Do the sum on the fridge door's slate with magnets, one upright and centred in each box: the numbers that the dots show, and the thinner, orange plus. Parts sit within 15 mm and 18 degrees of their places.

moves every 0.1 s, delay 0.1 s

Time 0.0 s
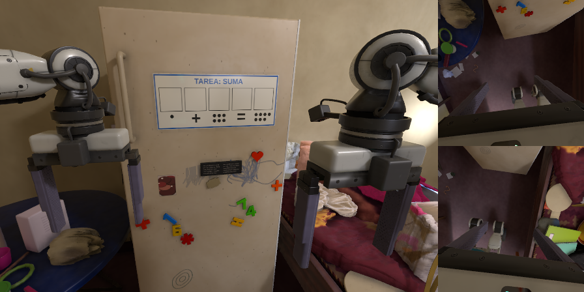C517 R543564309500600500599500517128e607510272 L441565327500600500599500517128e401510264 E491516

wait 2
L503501501500499499500
L506503503501497497500
L510505504502496495500
L514506505502494493500
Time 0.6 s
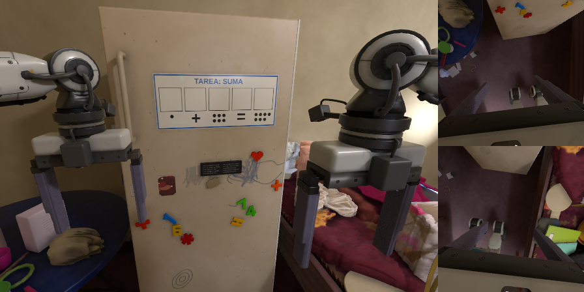C517 R543564309500600500599500517128e607510272 L442565328503600501598497520128e401510264 E491516

L518507507503491491500
L523507508503489489500
L527506509502488487500
L530505510502486484500e493507500
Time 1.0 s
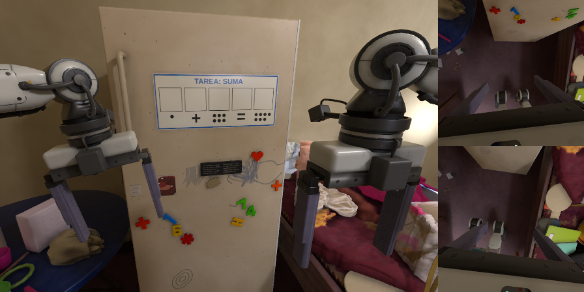C517 R543564309500600500599500517128e607510272 L451568331517598506593482533128e398513265 E491516

L533504510501484482500
L535501510500482479500
L537497511498480477500
L538492511496478475500
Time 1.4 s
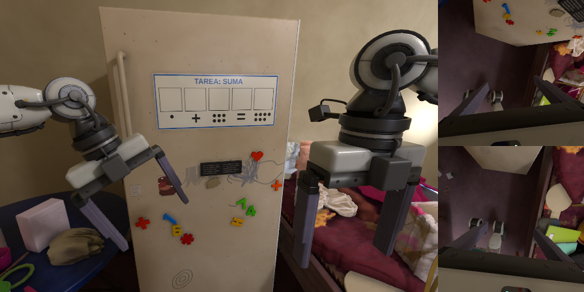C517 R543564309500600500599500517128e607510272 L466570335542590515572457555128e395517265 E491516

L538488511494477472500
L536483511491476470500
L532477513488474468500
L528472513486474466500
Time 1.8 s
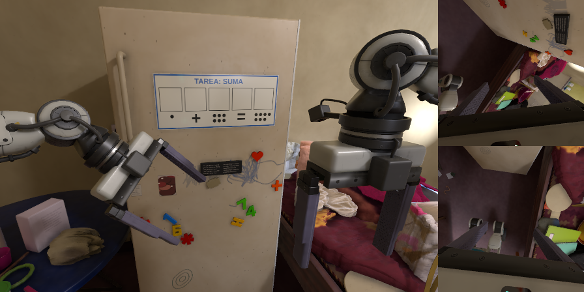C517 R543564309500600500599500517128e608510272 L483563341569568526525444579128e390523265 E491516

L522468514483475463500
L514465516481475461500
L505464517478476460500
L496463517477477458500e487520494
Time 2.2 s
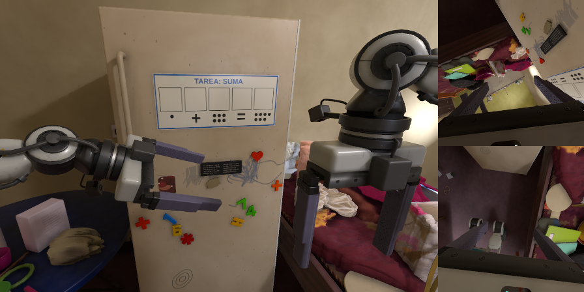C517 R543564309500600500599500517128e607510272 L491549347584533543465472589128e385529262 E491516

L486464519476478456500e487523494
L479468519476480455500
L475473518476482455500
L475481516478484457500e495517498
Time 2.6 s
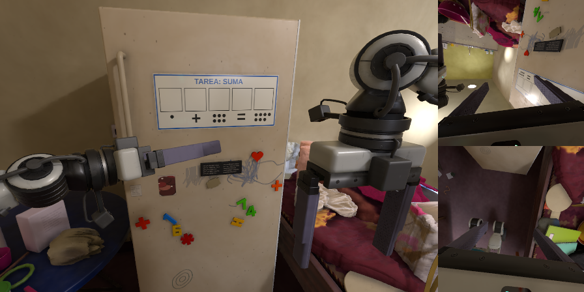C517 R543565309500600500599500517128e607510272 L484534355576498565441538571128e379537259 E491516

L478490514481485460500e499515502
L482499512482487463500e502518506
L485509510482487465500e506519510
L486518507483487468500e508518511
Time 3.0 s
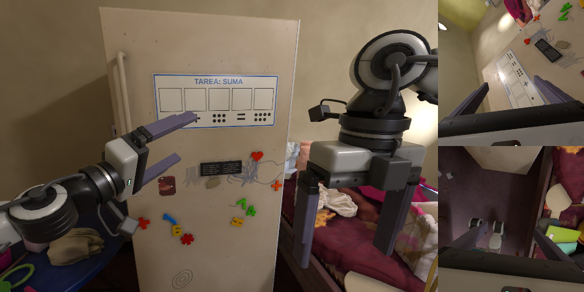C517 R543565309500600500599500517128e607510272 L475532361552481583467585540128e379545260 E491516

L485525505483487470500e509519511
L482528502484486472500e509517510
L479531499484485473500e509516509
L476532496484484474500e509515508
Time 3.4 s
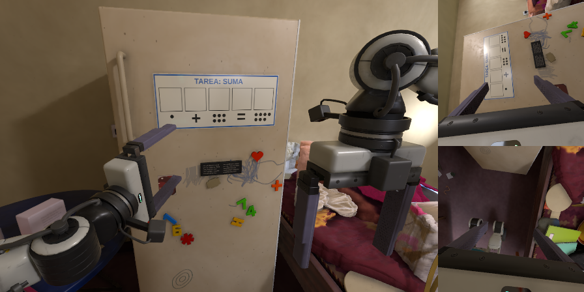C517 R543564309500600500599500517128e607510272 L467545362522488597510599510128e383554265 E491516

L475533493485484475500e509515507
L474532491486484476500e507514505
L473531489487484477500e506510504
L474530486488483479500e505509504
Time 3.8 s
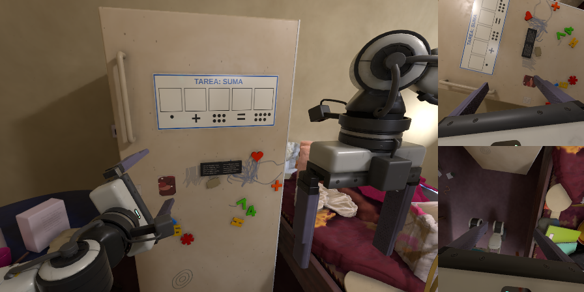C517 R543565309500600500599500517128e607510272 L455559358497506600546589496128e386560267 E491516

L476528483490484482500e505510503
L479526482491485484500e506510503
L481524482492485486500e507509504
L483521482493487488500e505509502
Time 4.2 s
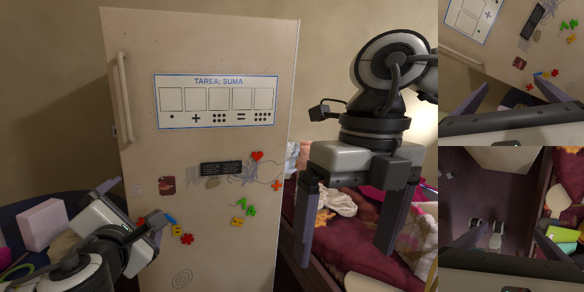C517 R543564309500600500599500517128e607510272 L446571350478523595568573498128e388565269 E491516

L485518483494488490500e504507502
L488516484495490492500e504505502
L491513486496492494500e503505501
L492510489496493496500e504503502
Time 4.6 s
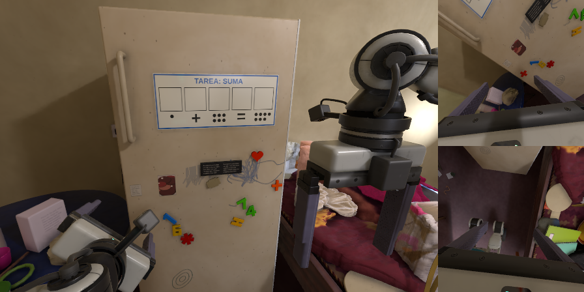C517 R543564309500600500599500517128e607510272 L441577343469533589576564503128e389567269 E491516

L494507492497495497500
L496504495499497498500
hold
L500500499500499500500
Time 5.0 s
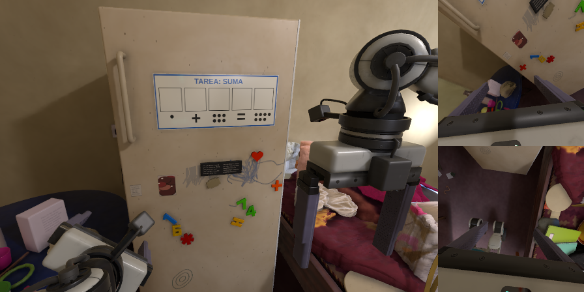C517 R543565309500600500599500517128e607510272 L438580340464537586579561507128e390568269 E491516

hold
L500500500
hold
hold
R497501500500501501500
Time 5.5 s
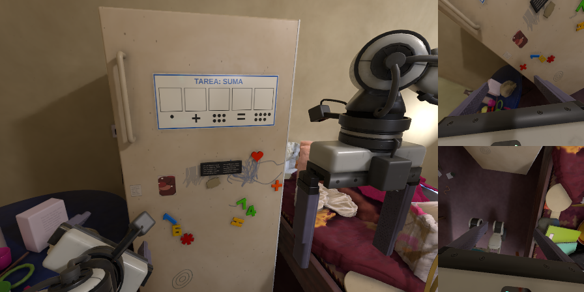C517 R543565309500600500599500517128e607510272 L438580340464537586579561507128e390568269 E491516

R492503500499503504500
R487505500498506506500
R482506501497508508500
R476506500496511511500
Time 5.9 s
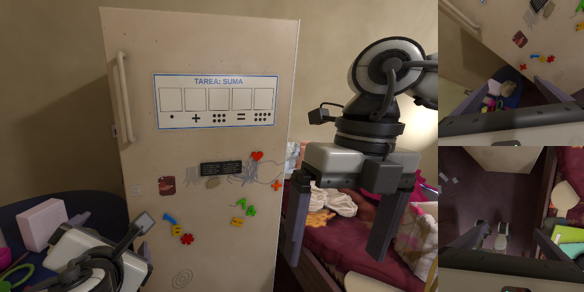C517 R539566309493600498599507510128e608511273 L438580340464537586579561507128e390568269 E491516

R471506500495514513500
R467505500494516515500e504514508
R463504501491519517500e505517509
R461501502488522519500e504517508
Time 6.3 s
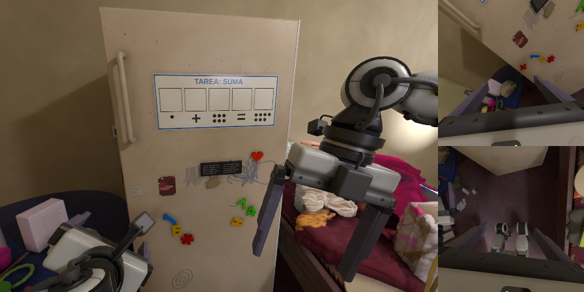C517 R525569309472596493595527486128e608515276 L438580340464537586579561507128e390569269 E491516

R458497504486524520500e504518507
R457493506483527522500e505519506
R458489510479529523500e506521506
R460484514475531523500e506522506
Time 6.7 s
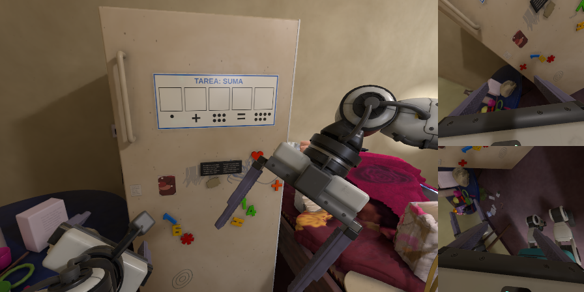C517 R507567311441580489570544444128e610522279 L438580340464537586579561507128e390568269 E491516

R464480521471533524500e506523505
R469478527467533525500e507525503
R477477535463534526500e507526502
R486477543460535527500e508526500
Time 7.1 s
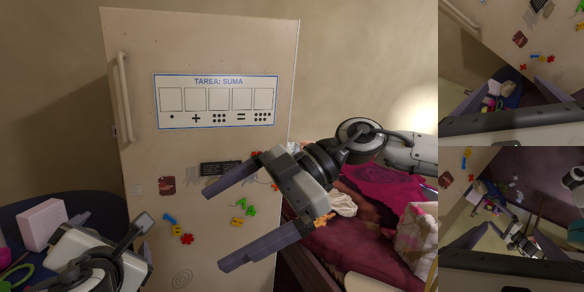C517 R492558322413549496517522404128e612532282 L438580340464537586579561507128e390568269 E491516

R496478550458535528500e508525498
R505482555457534530500e508527497
R512486555460531531500e505525498
R515489548466528530500e505521497
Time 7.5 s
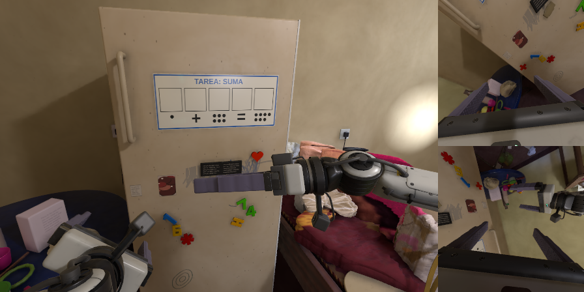C517 R491550344404514525471455415128e615543282 L438580340464537586579561507128e390569269 E491516

R515490540473525527500
R515491531479522524500
R515495525482521522500
R517499521484520520500
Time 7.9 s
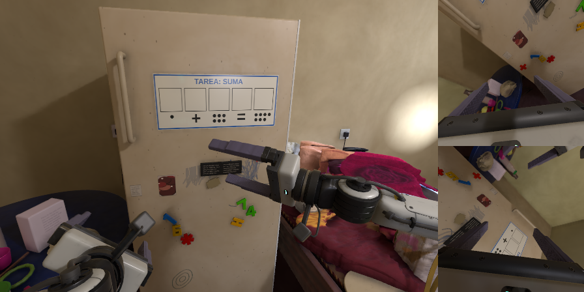C517 R497546361418494557473416453128e616551281 L438580340464537586579561507128e390568269 E491516

R521505517485519518500
R525511514485519517500
R527515511484520515500
R529520508484519514500e498513500
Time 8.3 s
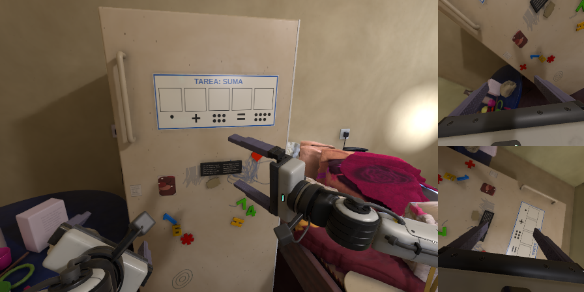C517 R507549368441492580489402482128e615559281 L438580340464537586579561507128e390568269 E491516

R530524504485518512500e498516499
R530527501485518511500e497515500
R529527497486517509500e499512499
R529528494487516508500e499512498
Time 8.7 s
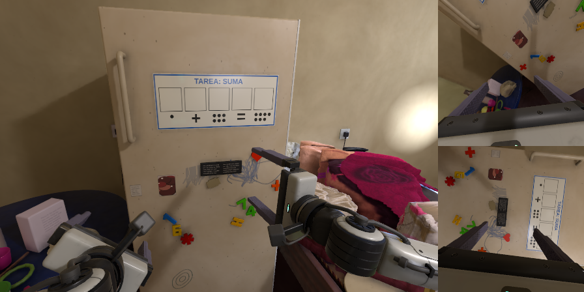C517 R522561368468506595508401509128e614566281 L438580340464537586579561507128e390568269 E491516

R528528492488515507500e499511498
R525526491489513505500e499510498
R523523489490512504500e499509498
R521521488491511504500e498509498
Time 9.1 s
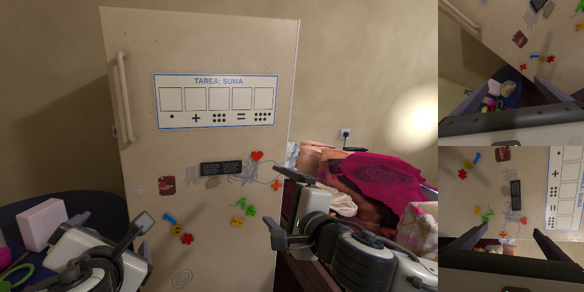C517 R533573364486520597520405523128e614570279 L438580340464537586579561507128e390568269 E491516

R518519489492510503500
R515516490493508502500
R512512492495506501500
R509508494496505501500
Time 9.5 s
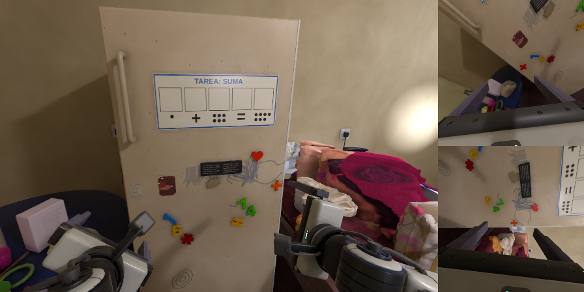C517 R540579360496530595526408529128e614572279 L438580340464537586579561507128e390568269 E491516

R505505496e498505500
R502503498499502500500
hold
R500500500500500500500
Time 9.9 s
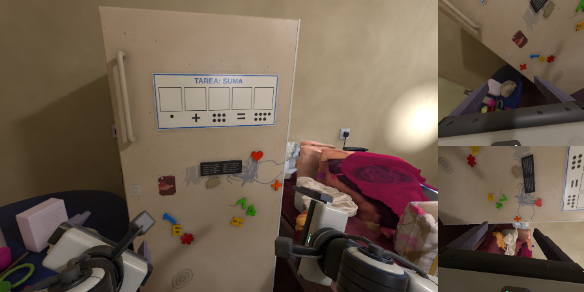C517 R542581358500532595528409531128e614574279 L438580340464537586579561507128e390568269 E491516

hold
hold
B503500498
B515500493
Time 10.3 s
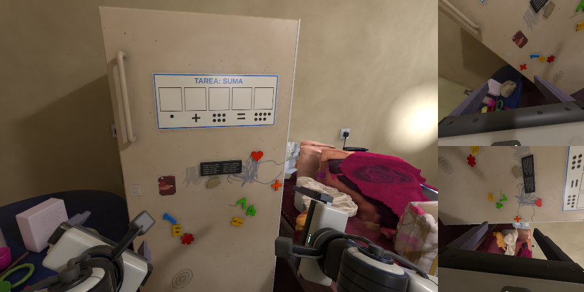C517 R542581358500532595528409531128e614574279 L438580340464537586579561507128e390568269 E491516

B530500486
L500502503499500500500 B544499480
B550499477
R501500501 B550499477
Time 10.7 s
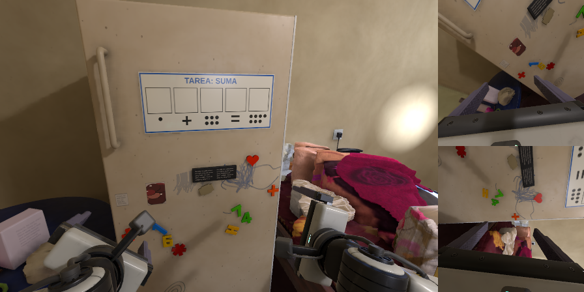C516 R542581358500532595528409531128e614574277 L438580340464537585579561507128e390568265 E491516

B542499481
B529499487
L500499498 B512500494
hold
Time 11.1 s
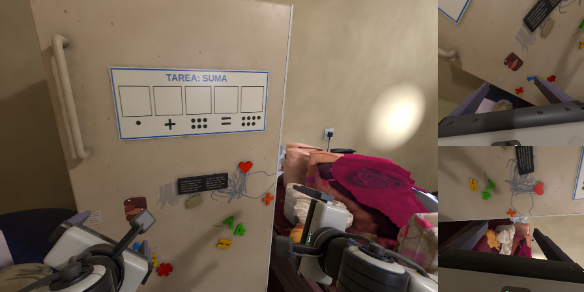C517 R542581358500533595528409531128e614573277 L438580340464538585579561507128e390568268 E491516

hold
hold
hold
hold
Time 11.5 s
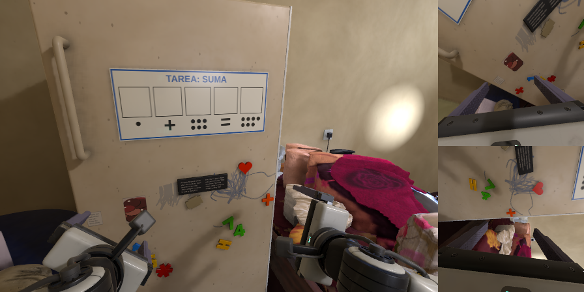C517 R542581358500532595528409531128e614573279 L438580340464537585579561507128e390568269 E491516

E501501
E511508
E526520
E534526
E527520
hold
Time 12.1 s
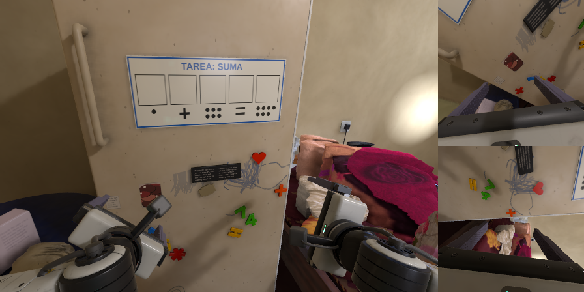C520 R553580354508532594530409529128e618572268 L448578344471537588579561500128e394567278 E495520

hold
hold
hold
hold
hold
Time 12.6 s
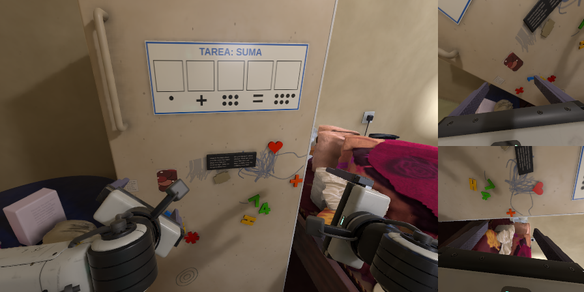C522 R560579351513532594532409527128e620571262 L454577347476537590579561496128e397566283 E498522

R501505512505495496460 L502513505504502502460
R501510526510490491460 L503528510508503504460
R502515535514486487460 L504542514511504506460
R501516538517484486500 L506548516514506508460e499523491
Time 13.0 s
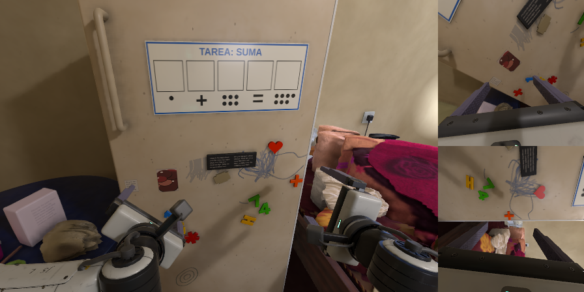C522 R560582361504518598518403517124e623572257 L456588351477526594575566500100e396572281 E498522

R501516533515485487460 L507551517514507508463e503523492
R500514525511487489460 L507549516513506507500e507524493
R499509516507491493469 L505539511511505506500e509520495
R499506508504496497500 L504526507507504504500e507513497
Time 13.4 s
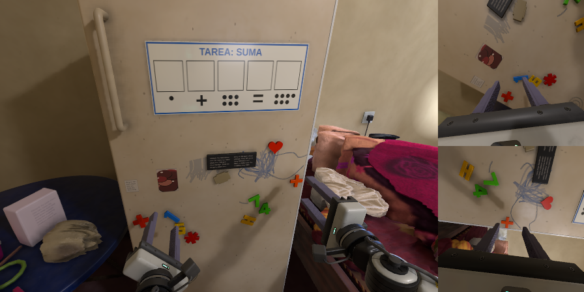C522 R561588372489502599501400502055e623575254 L458607357483506598568573507063e398580278 E498522

R500502503502498499500 L502514505504502502500e504507499
L501507502
R500500500500500499500 L501504501500501500500
L500502501
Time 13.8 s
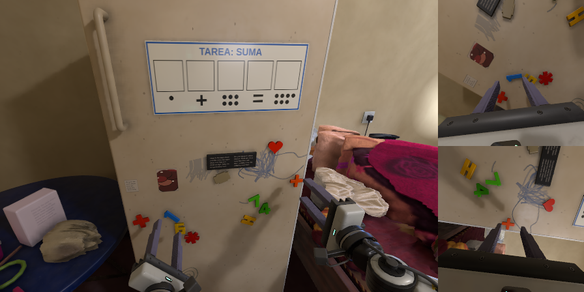C522 R560588373486500599499400500054e623576254 L459613359486500599566574510063e401584278 E498522

L499501501500500500500
hold
hold
R501503513500500501500 L500502513
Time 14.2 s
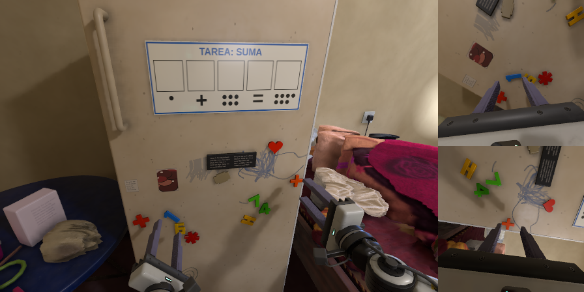C522 R560588373486500599499400500054e622576254 L459613359486500599566574509063e400584278 E498522

R502507526 L500505524500500501500
R501507527 L501505522
R500503520500500501500 L501502513
R500501513 L500500506
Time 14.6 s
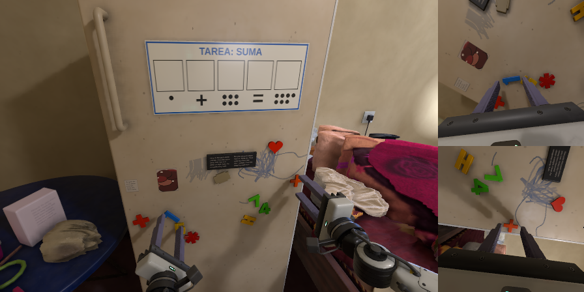C522 R561591383486500599500400500054e619579258 L459615367486500599566575510063e403585279 E498522

R500501507 L500500503
R500500503 L500500501
R500500502
hold
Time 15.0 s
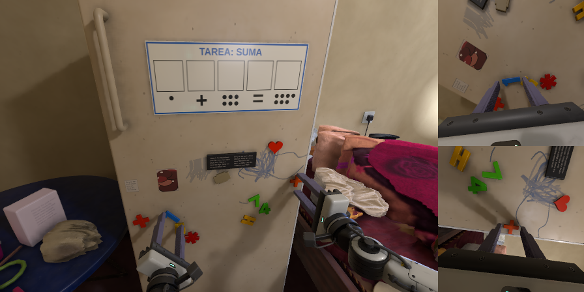C522 R561591386486500599500400500054e617580261 L459615368486500599566575510063e403585279 E498522

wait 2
R500500501
R499500503
R499499504
R499500505
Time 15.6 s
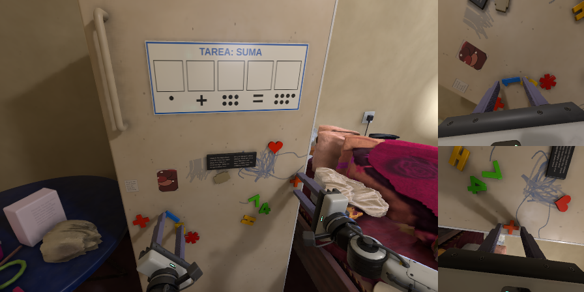C522 R560591387486500599500400500054e616580262 L459615368486500599566575509063e403585279 E498522

R499500505
R499500505
R499500505
R500500505
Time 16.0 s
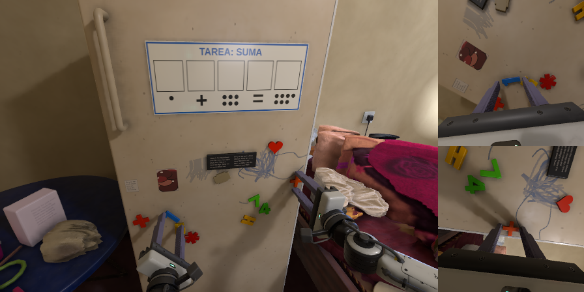C522 R560591389486500599500400500054e615581263 L459615368486500599566575509063e403585279 E498522

R500500504
R500500500
hold
hold
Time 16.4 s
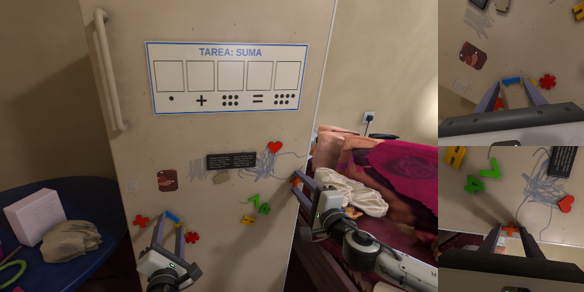C522 R560591389486500599500400500054e615581263 L459615368486500599566575509063e403585279 E498522

hold
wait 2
R502500500
R502500499500500500497
hold
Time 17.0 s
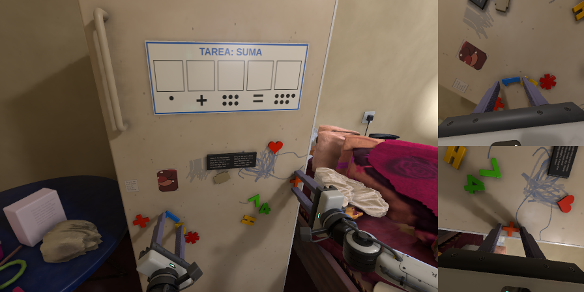C522 R560591389486500599500400500054e615581263 L459615368486500599566575509063e403585279 E498522

hold
hold
hold
R500500500500500500497
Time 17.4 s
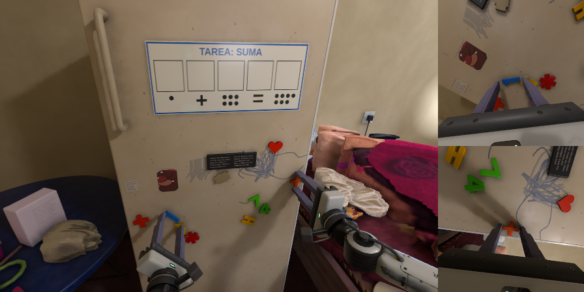C522 R560591389486500599500400500051e615581263 L459615368486500599566575509063e403585279 E498522

hold
R500500500500500500497
hold
R500500500500500500497
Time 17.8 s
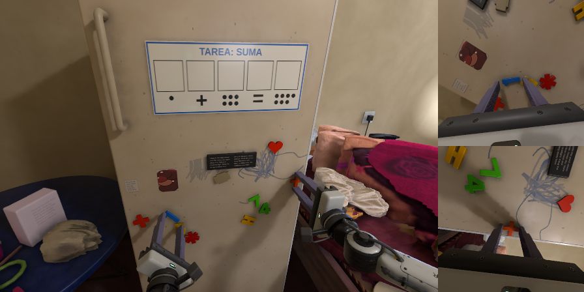C522 R560591389486500599500400500045e615581263 L459615368486500599566575509063e403585279 E498522

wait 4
R501500491
R500497482
R490483475
R476469473
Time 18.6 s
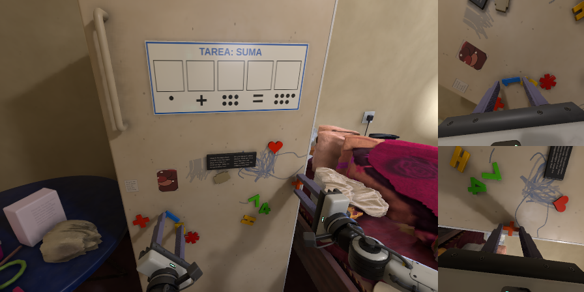C522 R560589384486500599500400500045e617580261 L459615368486500599566575509063e403585279 E498522

R466460478
R461456486
R458454490e485489528
R458453492
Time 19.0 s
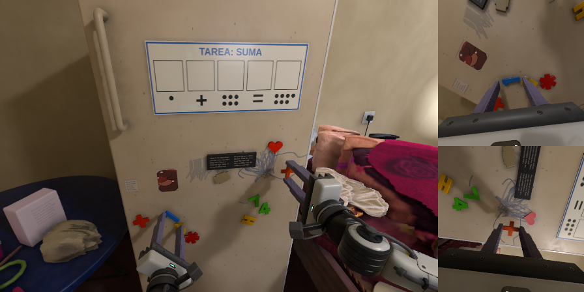C522 R544571375486500599500400500045e617576264 L459615368486500599566575509063e403585279 E498522

R458453493
R458453493
R458454493
R459454494e466478532
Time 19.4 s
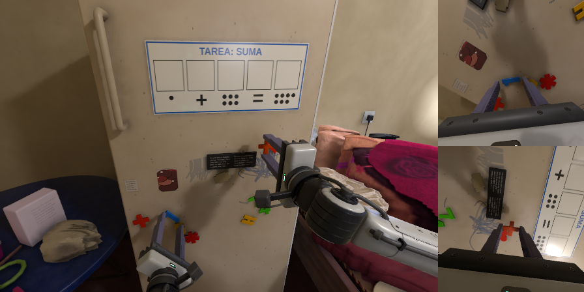C522 R523548371486500599500400500045e602569282 L459615368486500599566575509063e403584279 E498522

R459453495
R458453495
R458454496
R458454497
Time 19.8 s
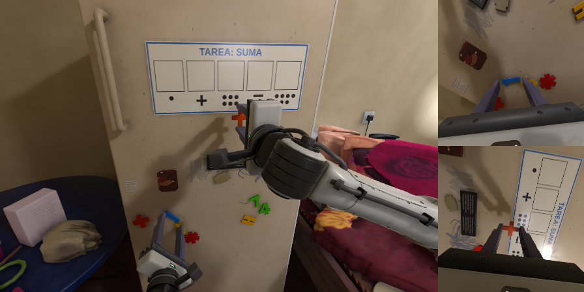C522 R507530369486500599500400500045e588560292 L459615368486500599566575509063e403585279 E498522

R458454500
R460456504
R469468511
R480481516
